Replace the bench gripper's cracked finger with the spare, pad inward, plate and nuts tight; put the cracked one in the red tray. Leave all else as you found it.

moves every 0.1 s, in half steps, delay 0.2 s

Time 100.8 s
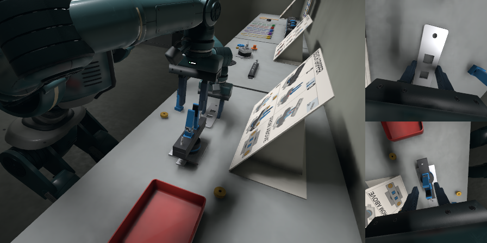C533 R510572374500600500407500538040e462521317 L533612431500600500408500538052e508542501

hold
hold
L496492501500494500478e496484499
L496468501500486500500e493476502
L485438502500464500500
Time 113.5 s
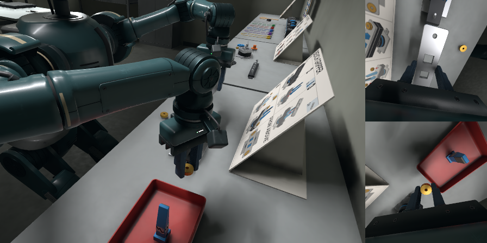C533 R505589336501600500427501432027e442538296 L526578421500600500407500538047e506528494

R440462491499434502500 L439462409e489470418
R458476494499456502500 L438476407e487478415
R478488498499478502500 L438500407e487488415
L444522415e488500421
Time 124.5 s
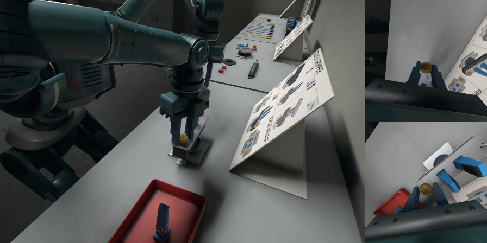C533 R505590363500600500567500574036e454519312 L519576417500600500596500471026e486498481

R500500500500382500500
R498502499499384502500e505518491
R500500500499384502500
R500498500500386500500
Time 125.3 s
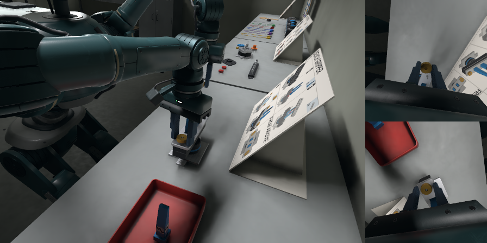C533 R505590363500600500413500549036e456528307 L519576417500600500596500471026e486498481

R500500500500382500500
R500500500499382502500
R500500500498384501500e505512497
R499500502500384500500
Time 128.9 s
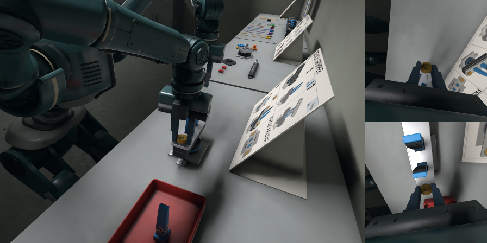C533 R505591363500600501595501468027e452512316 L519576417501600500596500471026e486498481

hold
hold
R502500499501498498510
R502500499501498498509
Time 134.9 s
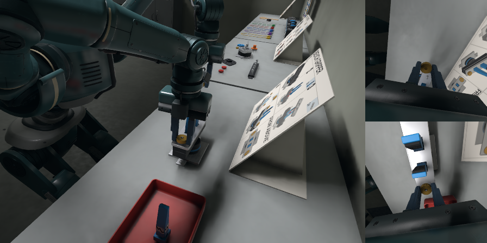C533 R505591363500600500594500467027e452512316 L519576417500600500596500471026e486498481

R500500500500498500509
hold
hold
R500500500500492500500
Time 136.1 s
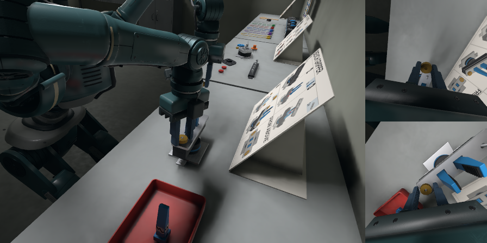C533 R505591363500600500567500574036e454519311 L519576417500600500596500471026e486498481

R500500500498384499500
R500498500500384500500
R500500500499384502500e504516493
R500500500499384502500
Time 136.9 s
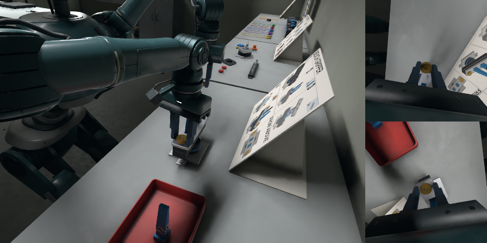C533 R505591363500600500413500550036e456529307 L519576417500600500596500471026e486498481

R500500500500384500500e503512497
R500500500498384501500
R500500500498384501500 L500500500
R500500500500384500500
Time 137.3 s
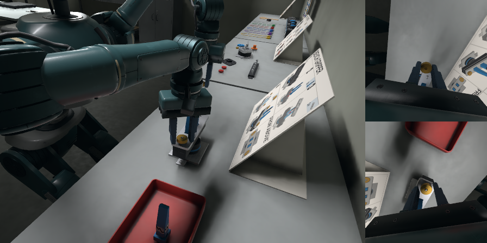C533 R505591363500600500407500463036e456532306 L519576417500600500596500471026e486498481

R500500500500384500500e501512496
R500500500499384502500
R500500500499384502500
R500500500500392500465e502508499
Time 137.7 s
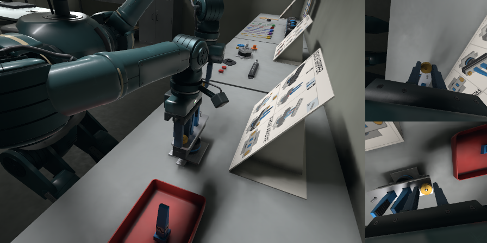C533 R505591363500600500471500404036e457536305 L519576417500600500596500471026e486498481

R500500500500434500500
R500500500500478500500
hold
R499500502500508500500
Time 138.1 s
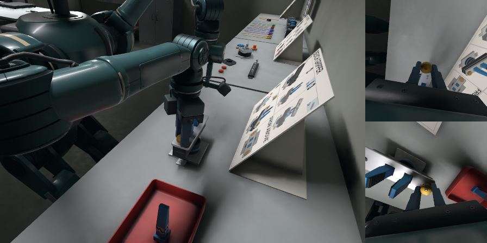C533 R505591363500600500533500405027e458537305 L519576417500600500596500471026e486498481

R499500502500550500500
R499500502500594500500
R499500502500612500500e497486503
R499500502500618500500
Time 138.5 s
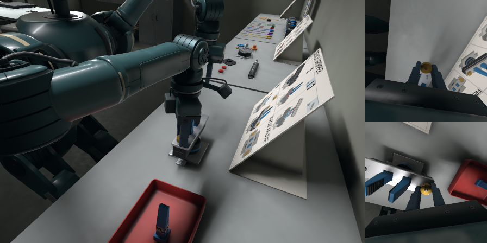C533 R505591363500600500507500400027e458537305 L519576417500600500596500471026e486498481

R499500502501618498500
R499500502501618498500e495482503
R499500502502618499500
R499500502502618499500
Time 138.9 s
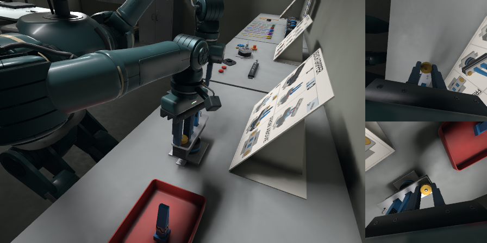C533 R505591363500600499427500432027e457535306 L519576417500600500596500471026e486498481

R499500502502616499500e496482505
R499500502501616498500
R499500502501618498500
R499500502501616498500e494482505
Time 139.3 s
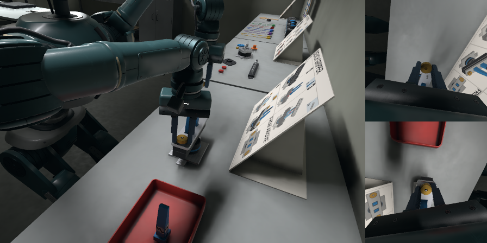C533 R505591363500600500401500515027e456531307 L519576417500600500596500471026e486498481

R499500502501618498500
R499500502501616498500
R499500502501618498500e493478508
R499500502501616498500
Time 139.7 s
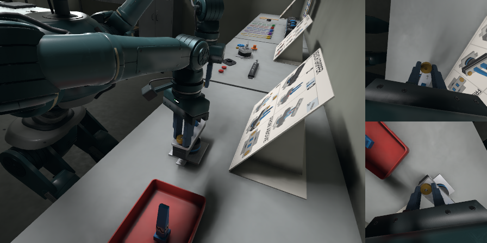C533 R505591363500600500450500586027e456527308 L519576417500600500596500471026e486498481

R500500500501618498500
R500500500500616500500e497476512
R500500500500616500500
R500500500500618500500
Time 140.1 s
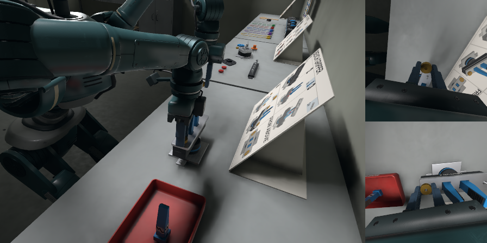C533 R505591363500600500536500593027e454523309 L519576417500600500596500471026e486498481

R500500500501618498500
R502500501501616498500e493472517
R500500500500618500500
R500498500500614500500
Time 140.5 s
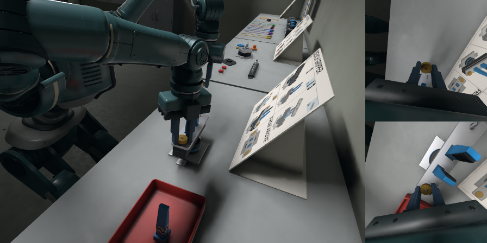C533 R505591363500600500595500532027e453518312 L519576417500600500596500471026e486498481

R500498500500572500500
hold
hold
hold
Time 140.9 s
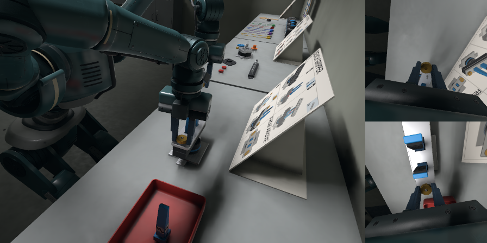C533 R505591363500600500595500469027e452513315 L519576417500600500596500471026e486498481

hold
hold
R498498499
hold
hold
R498498499500502500512
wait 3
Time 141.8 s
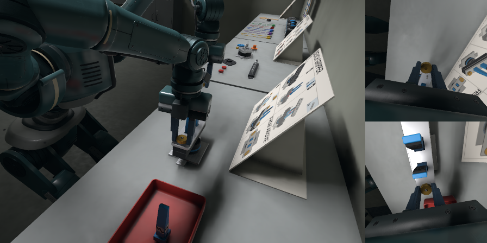C533 R505591363500600500595500468032e452513315 L519576417500600500596500471026e486498481

R500486500 L500502487
R500458500 L499506466
R495436494500500500540 L500508444
R487422486500500500540 L499512425
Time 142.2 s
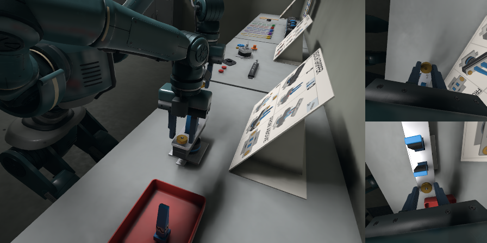C533 R505588363500600500595500468039e452512315 L519577415500600500596500471026e486498480

R468428466500500500540 L497512424
R441448439500500500540 L499508439
R423464421500500500540e411534432 L499504462
R422472417500500500540e415560427 L498502485
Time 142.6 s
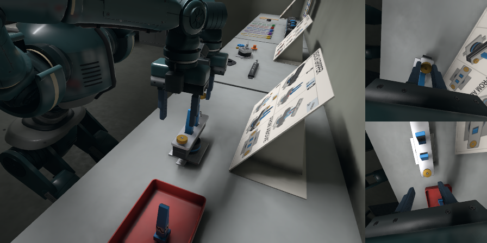C533 R500573357500600500595500468064e444509312 L518579399500600501596500471026e489501467

R432480426499500502533e431568438
R448488443
R468494466
R487496486
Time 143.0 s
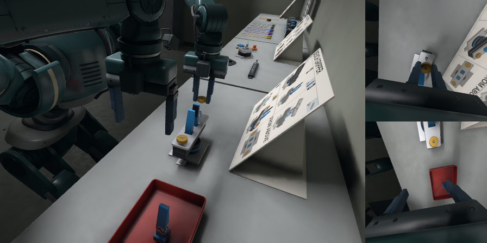C533 R484567341501600501595499468100e425521298 L518580396500600500596500471026e489503463

R499500498
hold
hold
hold
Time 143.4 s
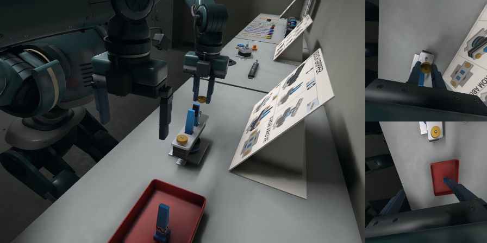C533 R481566338500600500595500468110e421524295 L518580396500600500596500471026e489503463

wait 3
L502518501499494502500
L501534502499488502500
L501534502500490500500
L500526500
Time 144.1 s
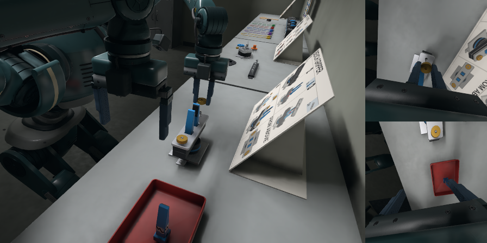C533 R481566338500600500595500468110e421524295 L518582396500600500597500474026e490503463

L500522500500498500500
L500520500
L500520500
L500518500
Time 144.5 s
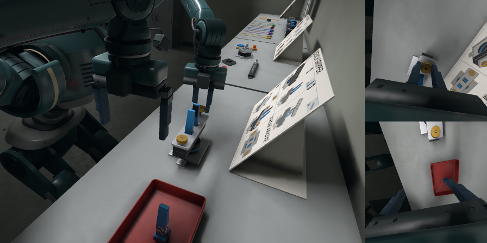C533 R481566338500600500595500468110e421524295 L518588396500600500597500478026e491505461

L500510500
hold
hold
L502504501500550500500
L502504501501600498500
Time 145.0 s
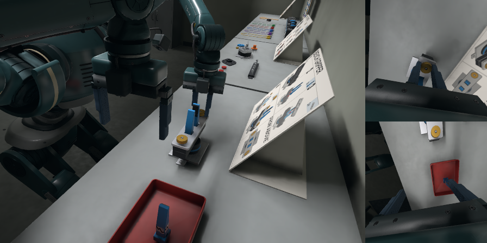C533 R481566338500600500595500468110e421524295 L518591396500600500597500478026e492506461

L502504501501614498500
L502504501500618500500
L501504502501616498500e522526517
L501504502501616498500
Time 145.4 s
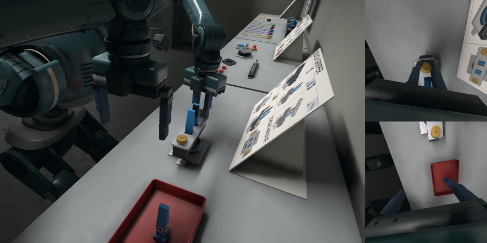C533 R481566338500600500595500468110e421524295 L518591396500600500568500427026e496510464

L501504502500618500500
L501504502500618500500
L501504502501618498500e516526509
L501504502501618498500
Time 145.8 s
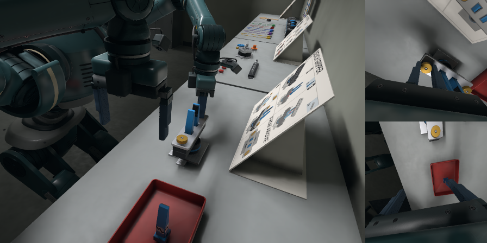C533 R481566338500600500595500468110e421524295 L518591396500600500485500401026e501516468

L501504502501618498500
L501504502501616498500
L501504502502616499500
L501504502502618499500e512522503
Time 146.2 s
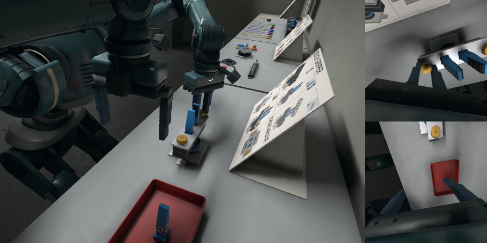C533 R481566338500600500595500468110e421524295 L518591396500600500413500450026e505522470

L501504502501618498500
L501504502501618498500
L501504502501620498500
L501504502501618498500e506516502
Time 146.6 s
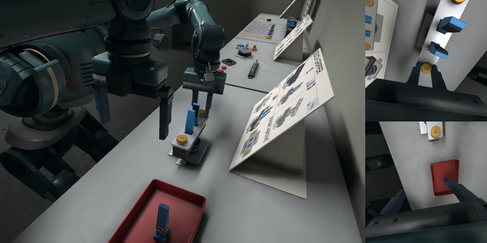C533 R481566338500600500595500468110e421524295 L518591396500600500406500535026e508528471

L501504502501618498500
L501504502501618498500
L501504502501618498500
L501504502500618500500
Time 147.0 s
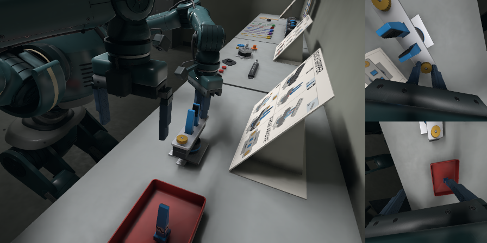C533 R481566338500600500595500468110e421524295 L518591396500600500469500595026e509532471

L501504502502618501500e504516499
L501506502502610499510
L501506502501568498509
L501506502500524500500
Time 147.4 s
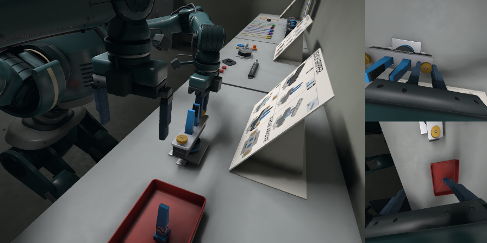C533 R481566338500600500595500468110e421524295 L518591396500600500555500583026e511536471

hold
L500498500502492501500
L500498500502450501500
L500500500500406500500
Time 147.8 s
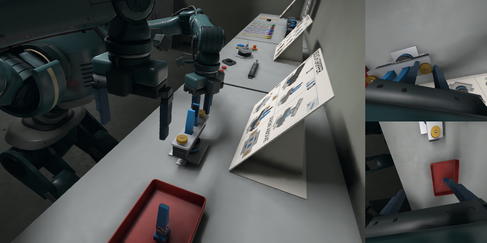C533 R481566338500600500595500468110e421524295 L518592396500600500578500563035e511538472

L500500500500388500500e494478500
L500500500500384500500
L501498498500384500500
L500500500500384500500
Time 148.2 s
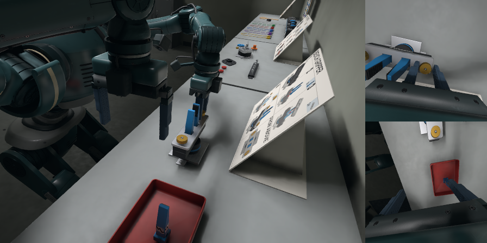C533 R481566338500600500595500468110e421524295 L518591396500600500529500596035e510535471

L500500500498384499500
L500498500498384499500e492476500
L500500500500382500500
L500500500500382500500
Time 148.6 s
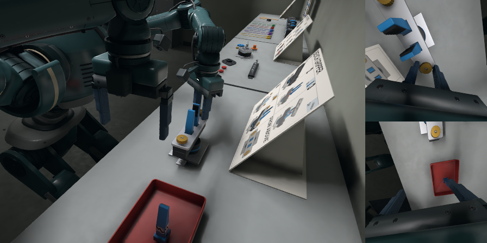C533 R481566338500600500595500468110e421524295 L518591396500600500444500583035e509531471

L500500500499384502500
L500500500499386502500e489476495
L500500500500384500500
R501500498 L500498500500382500500
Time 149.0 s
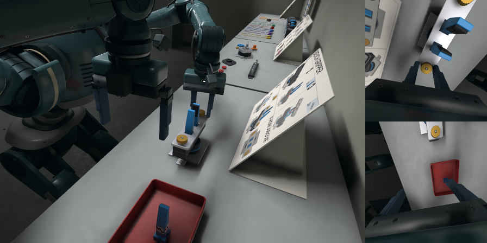C533 R481566338500600500595500468110e421524295 L518591396499600500400499507035e507527470

L500500500500384500500
L501500498500384500500e482470491
L498498499500386500500
L498498499500382500500
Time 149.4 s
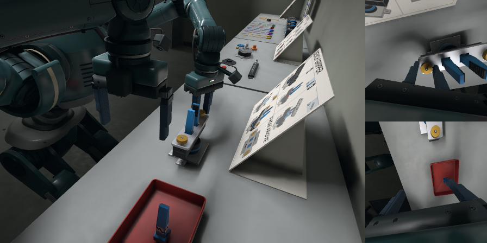C533 R481566338500600500595500468110e421524295 L518591396500600500433500426035e504521469

L500500500500384500500
L501500498500384500500
L501500498499384502500e474468482
L500498500498392501465
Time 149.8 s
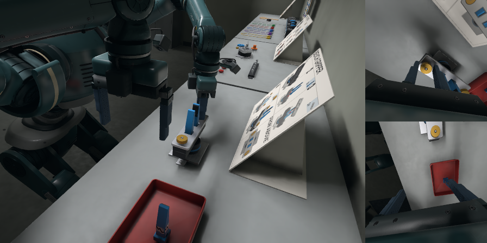C533 R481566338500600500595500468110e421524295 L518591396500600500515500401035e500515466

L500498500500434500500
hold
L501502498500498500500
L500502500500508500500
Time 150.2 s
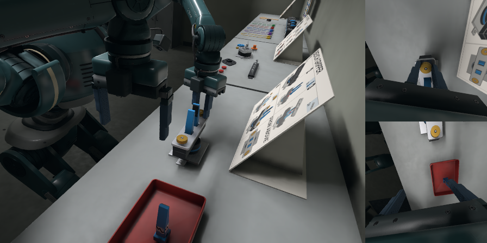C533 R481566338500600500595500468110e421524295 L518591396500600500578500437027e495509463

L500502500500550500500
L500502500500596500500
L500502500500614500500
L500502500501616498500
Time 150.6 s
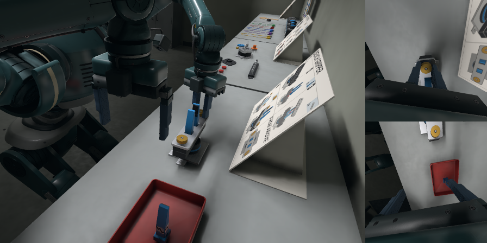C533 R481566338500600500595500468110e421524295 L518591396500600500568500426027e496510464

L500502500501618498500
L500502500500618500500
L500502500500616500500e516526509
L502502501500616500500
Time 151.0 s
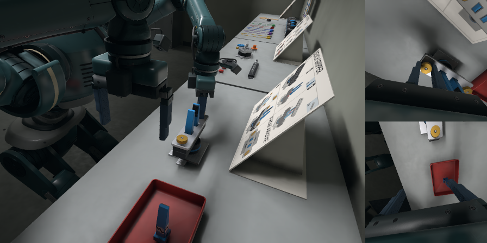C533 R481566338500600500595500468110e421524295 L518591396500600500485500401027e502517467

L502504501500618500500
L502504501500616500500
L502504501501616498500
L501504502501616498500e509520505
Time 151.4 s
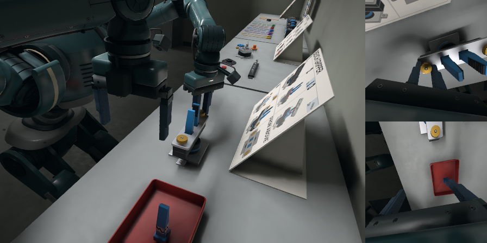C533 R481566338500600500595500468110e421524295 L518591396500600500413500450027e505523470

L501504502500616500500
L501504502500616500500
L501504502501616498500
L501504502501616498500
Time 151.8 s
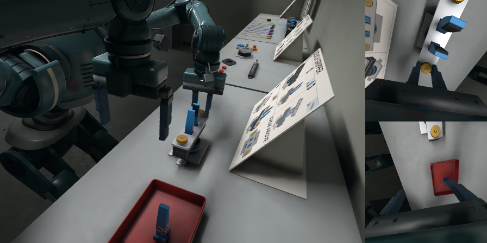C533 R481566337500600500595500468110e421524295 L518591396500600500407500536026e508528471

L501504502501616498500e506516500
L501504502501618498500
L501504502501618498500
L501504502502616501500
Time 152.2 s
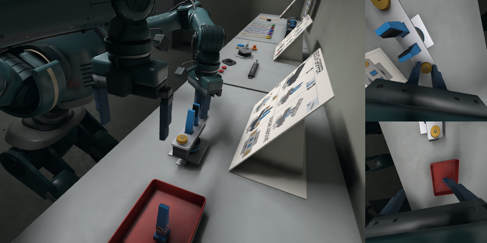C533 R481566337500600500595500468110e421524295 L518591396500600500470500595026e509533471

L501504502502618501500
L501504502500610500500e504512501
L501504502501566498500
L501504502501522498500
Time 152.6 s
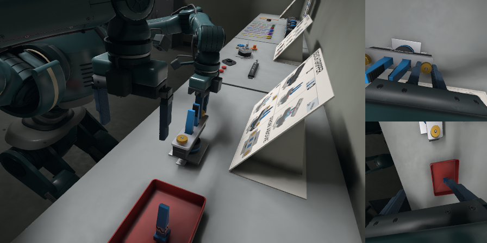C533 R481566338500600500595500468110e421524295 L518591396500600500556501583026e511537471

hold
L501504502502500501500
hold
hold
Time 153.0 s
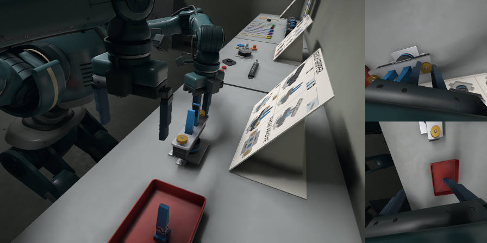C533 R481566338500600500595500468110e421524295 L518591396500600499578500563026e511537472

L501504502502498501510
L501504502502498501509
hold
L500500500500500500500
L500500500500492500500
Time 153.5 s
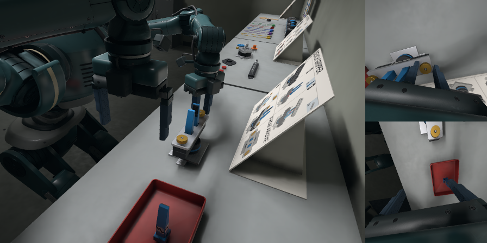C533 R481566338500600500595500468110e421524295 L518592396500600500578500563036e511538471

L500500500500450500500
L500500500500406500500
L498500499500386500500
L501500498500384500500e494480498
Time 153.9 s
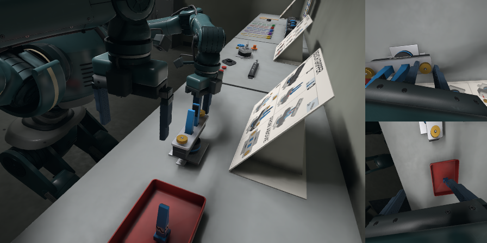C533 R481566338500600500595500468110e421524295 L518592396500600500558500581035e511537471

L501498498500384500500
L500498500500384500500
L500500500498384499500
L500500500500384500500e492480498
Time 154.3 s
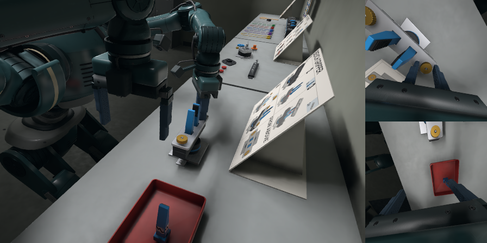C533 R481566338500600500595500468110e421524295 L518592396500600500473500596035e510533471

L500500500500384500500
L501498498500386500500
L500498500498384499500e488474497
L500500500498382499500
